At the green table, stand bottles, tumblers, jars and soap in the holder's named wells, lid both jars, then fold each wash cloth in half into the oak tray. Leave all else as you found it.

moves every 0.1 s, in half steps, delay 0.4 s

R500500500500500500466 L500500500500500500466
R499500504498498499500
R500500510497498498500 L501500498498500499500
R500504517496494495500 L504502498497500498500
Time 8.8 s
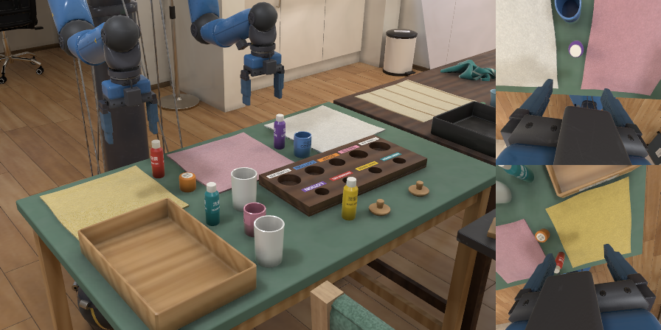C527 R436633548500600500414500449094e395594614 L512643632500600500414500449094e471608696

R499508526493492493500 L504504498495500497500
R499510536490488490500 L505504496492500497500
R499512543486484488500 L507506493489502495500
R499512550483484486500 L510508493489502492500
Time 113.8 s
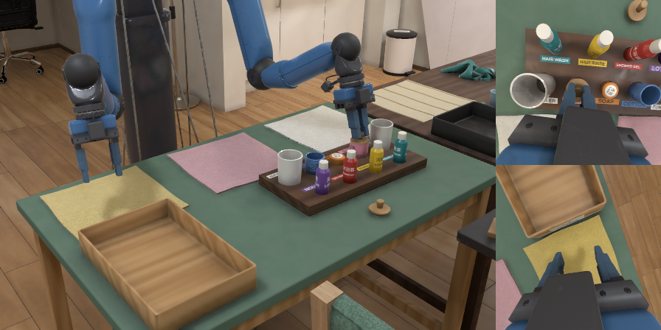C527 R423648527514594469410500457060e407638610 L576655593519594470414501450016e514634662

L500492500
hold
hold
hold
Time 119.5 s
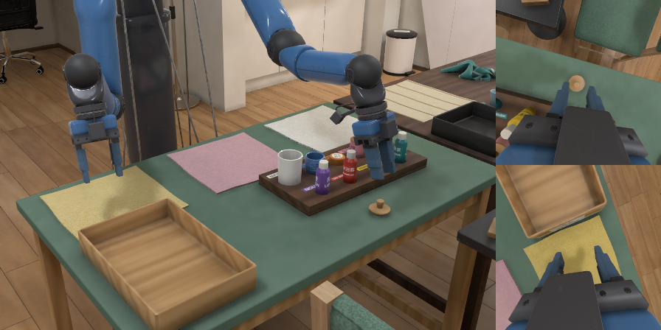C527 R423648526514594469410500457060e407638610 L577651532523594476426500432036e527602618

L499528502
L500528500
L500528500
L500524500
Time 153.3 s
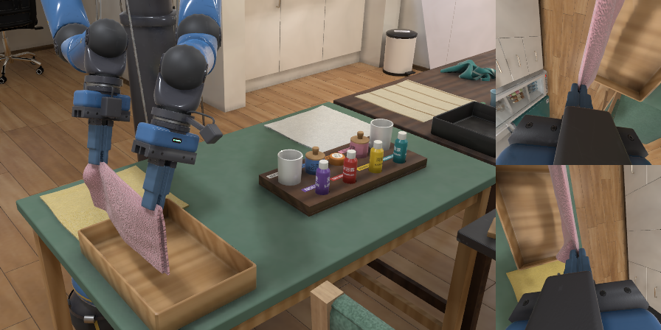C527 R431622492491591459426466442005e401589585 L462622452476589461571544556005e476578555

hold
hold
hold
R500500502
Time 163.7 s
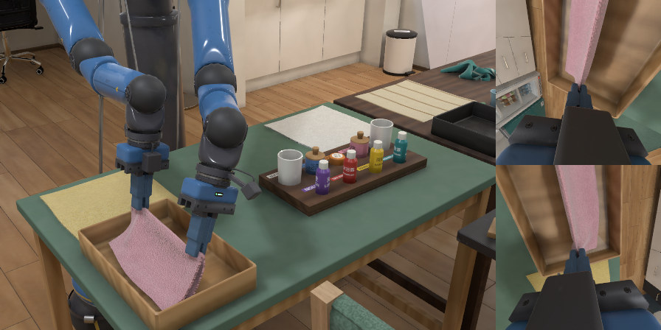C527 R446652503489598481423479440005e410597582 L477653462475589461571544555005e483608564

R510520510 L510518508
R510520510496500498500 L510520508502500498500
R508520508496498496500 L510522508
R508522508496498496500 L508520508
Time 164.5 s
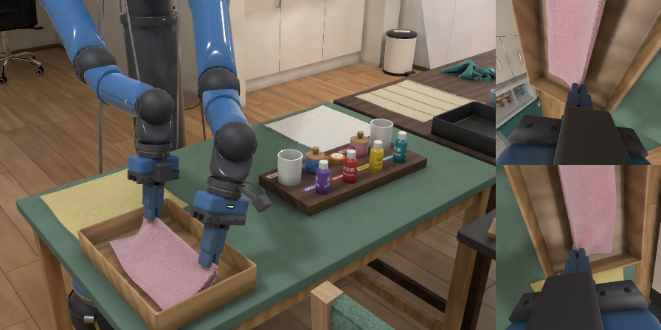C527 R451662507494597475423479440005e410604587 L483662467477590462572542556005e485611568

R502516504 L504516502502500498500
R502510502 L502510502
R502504502 L500504500
hold
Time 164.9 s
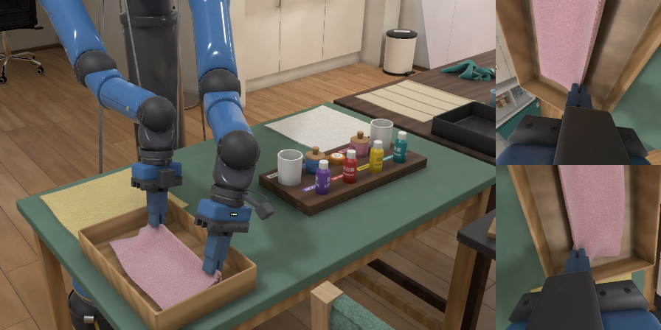C527 R453667508497596471423479440005e409607590 L484667468477590462572541556005e485612569

hold
hold
R498500500500500500515 L502500500500500500515
hold
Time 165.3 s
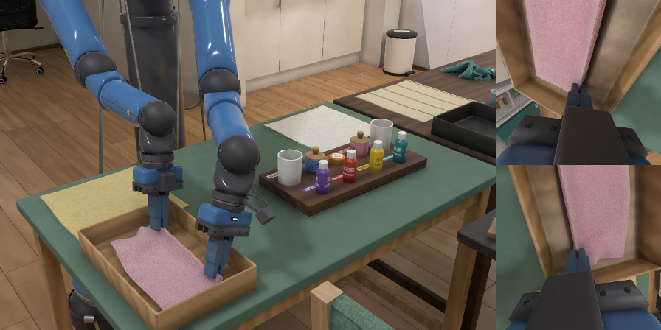C527 R454669508497596471423479440005e409608591 L484669468478590463572540556005e485612569

hold
hold
hold
hold
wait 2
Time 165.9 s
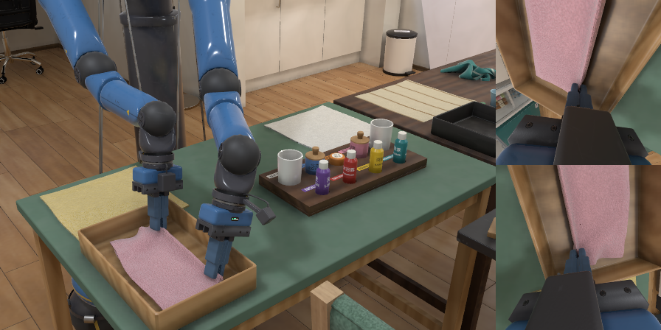C527 R453669508497596471423479440005e409608591 L485669468478590463572540556010e486612568

hold
hold
L498500502
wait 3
R502494502 L502494502
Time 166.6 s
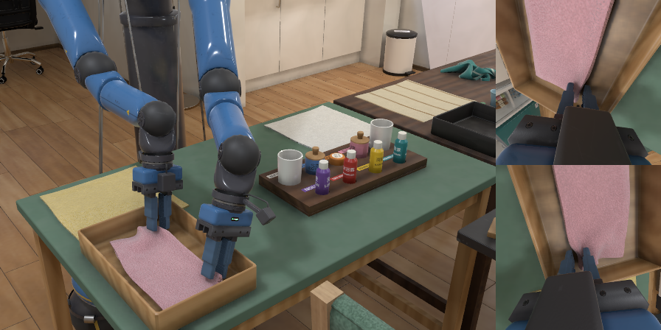C527 R453669508497596471423479440020e409608591 L485669468478590463572540556020e485612568

R504488504 L504488504
R506484506 L504482506
R506480506 L506480506
R506478506 L506478506
R506476506 L506476506
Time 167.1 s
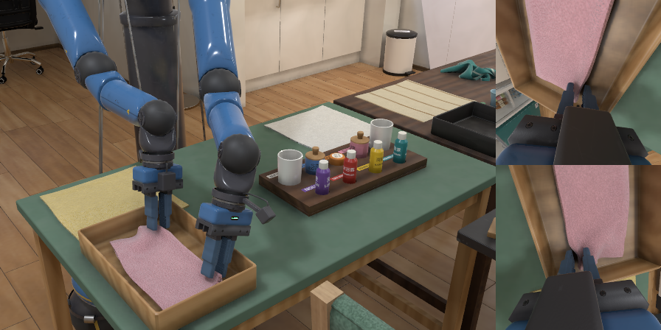C527 R454668508497596471423480440020e409608591 L485668468478590463572540556020e485612569

R506472506 L506472506
R508470506 L506470504
R506476506 L506476504
R502484502 L504484504
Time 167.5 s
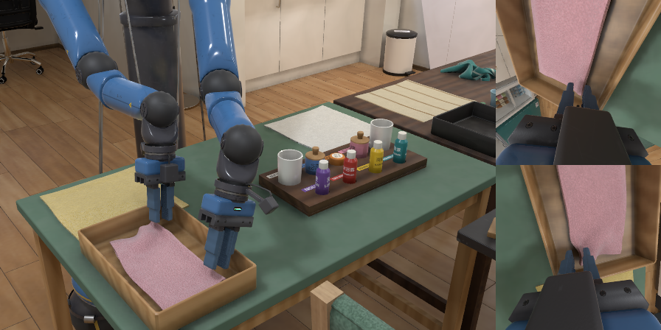C527 R455664510497596471423479440020e409608591 L486664469478590463572540556020e486613570

R500492502 L502492502
hold
R500500500
hold
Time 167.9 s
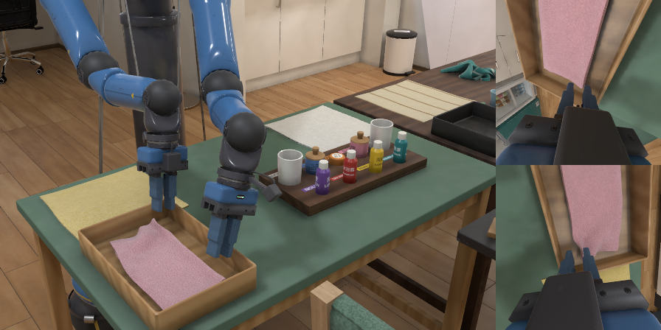C527 R456658511497596471423479440020e410608592 L488658470478590463572540556020e487614570

R500498500 L500498500
R500490500e500490502 L500488500e500490500
R500474500e500474502 L498474500e500474502
R500458500e500462500 L498458500e500462502
R500448502e500460500 L500450502e500460500
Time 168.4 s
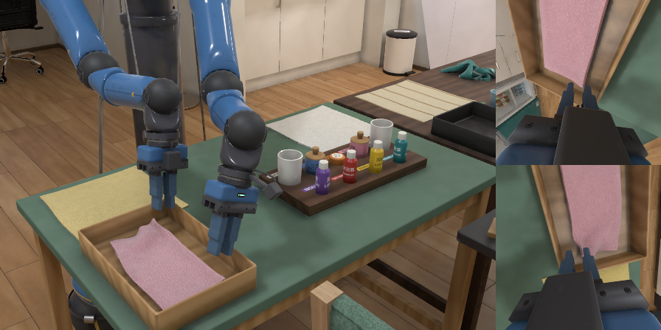C527 R457658511497596471423479440020e410608592 L488658471478590463572540556020e487614570

R500452502e500462500 L500452502e500462500
R500462500e500464502 L500460500e500462500
R500466500e500464502 L500464500e500462500
R500468500e498464502 L500468500e500462502
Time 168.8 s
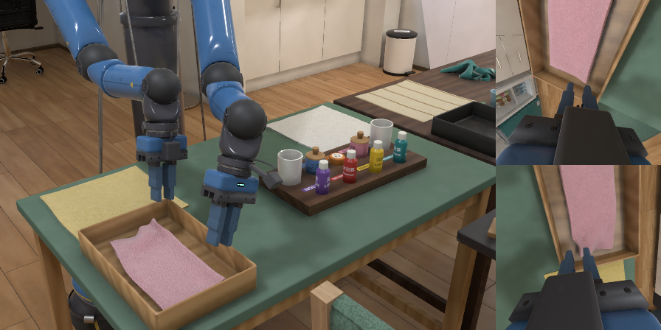C527 R457651511497596471423479440020e410603592 L488651470478590463572540556020e487609570

R500478500e498468502 L500478500e500468502
Re498484502 L500492500e500484502
Le500498502
R500500500
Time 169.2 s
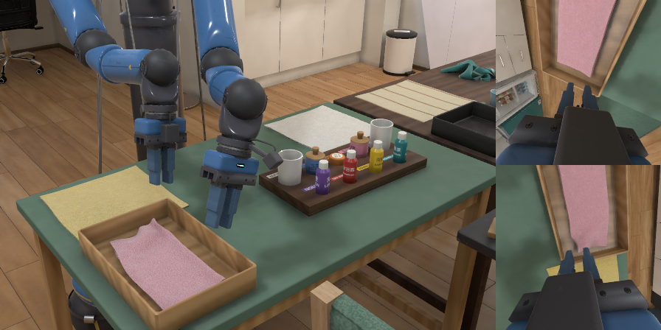C527 R457642511497596471423479440020e410595592 L488642471478590463572540556020e487600570

hold
hold
hold
hold
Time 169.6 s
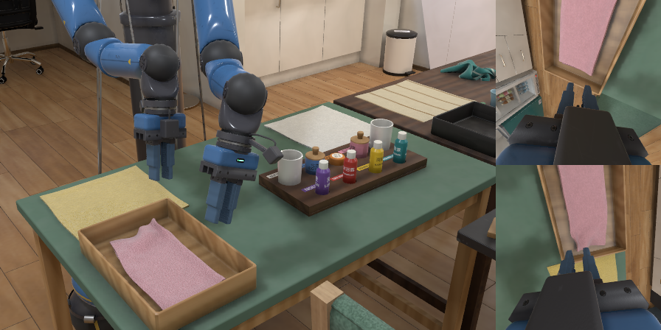C527 R457640511497596471423479440020e410590592 L488640471478590463572540556020e487596570

hold
hold
hold
R496500504500500500536 L496500504500500500536
R492500510 L492500510
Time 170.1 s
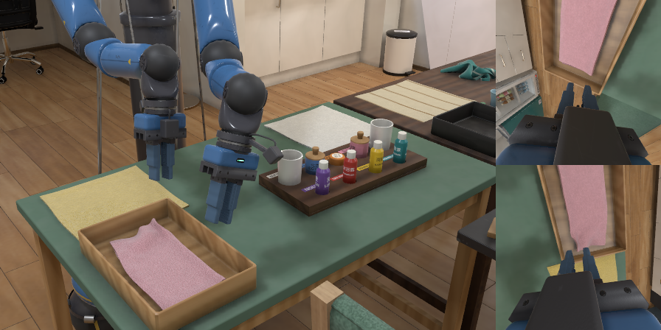C527 R457640511497596471423479440020e410591592 L488640470478590463572540556020e487596570

R487500517502500500500 L489500517502500498500
R483502523504500500500 L485500523504500498500
R479502527504502500500 L479502529506502496500
R476502535504502500500 L473502533506502496500
R470502541506500500500 L470504539508500496500
R464504546508500500500 L466504546508500496500
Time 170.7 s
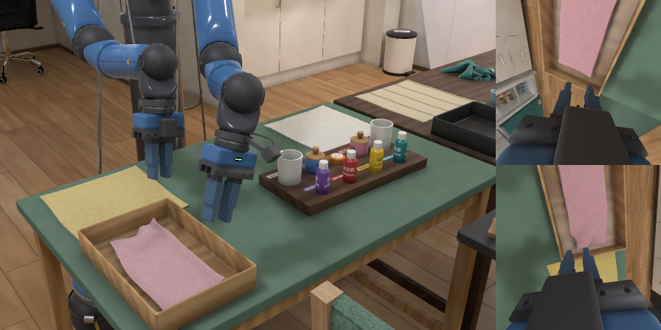C527 R455640513497596471423480440024e409593593 L486640472479591464573540556035e486598572

R460504552508502500500 L460504552510502494500
R457506558510502500500 L458504556512502493500
R455506562510500500500 L457504560512502493500
R455506562510500500500 L455504562512502493500
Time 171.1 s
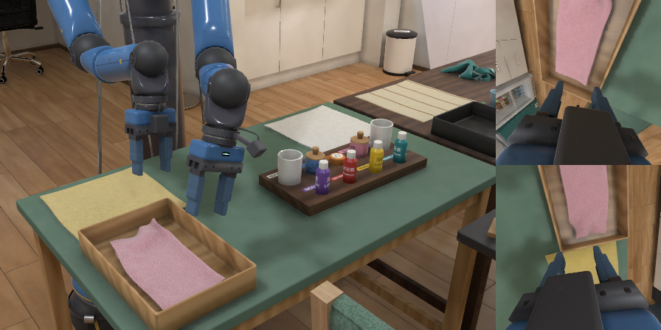C527 R450641520498597475422482440056e405600598 L481641480481593468574535558056e482602576

R453506564510502500500 L453504562512500493500
R453506564510502500500 L453506562512500493500
R451508560510500500500 L453510560512502493500
R451514558510500502500 L452514556512502493500
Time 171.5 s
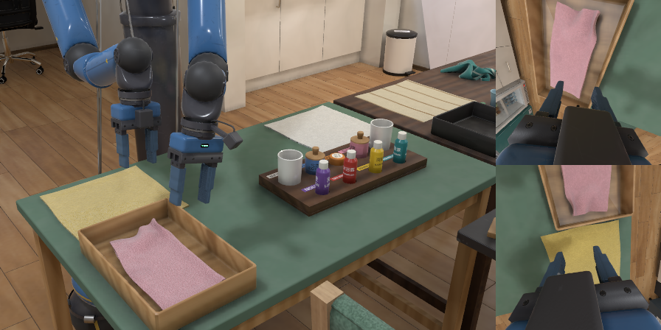C527 R440642533498598481422487439056e397608607 L472642492486596476576526559056e477608583

R450522552510500502500 L450520550512500493500
R448528544508500500500 L448528546512500493500
R448534540508500500500 L448534540510500494500
R448536538508500500500 L448536538510500496500
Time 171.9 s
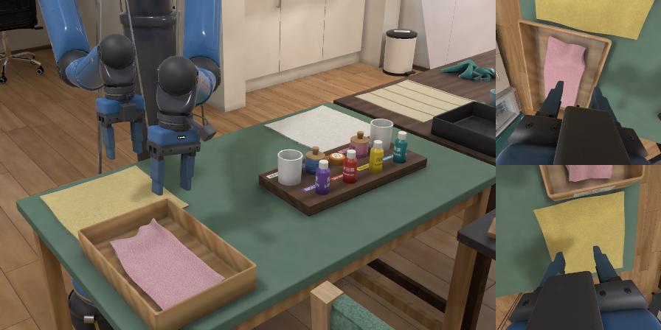C527 R430643547499599488421492439056e389614616 L461644506491598484578517560056e472612591

R452534536508500500500 L451532534508500496500
R455530532506502500500 L457530532508500496500
R463528526504500500500 L463528528508502498500
R473526519504500500500 L471526521506502498500
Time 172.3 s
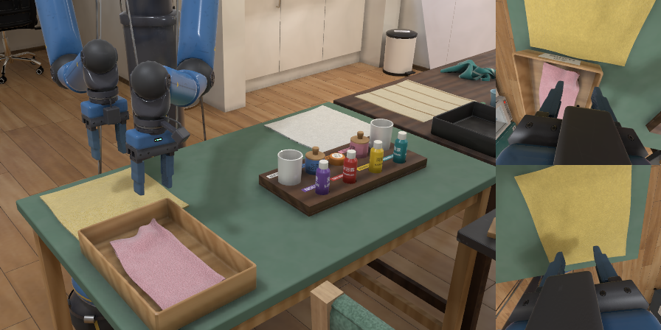C527 R418649557499600494421496438056e381619625 L450650516496600492579508561056e468614596

R481526513 L481526513
R486528509502500500500 L488526509
R494528506 L492528504
R498530504 L496530502
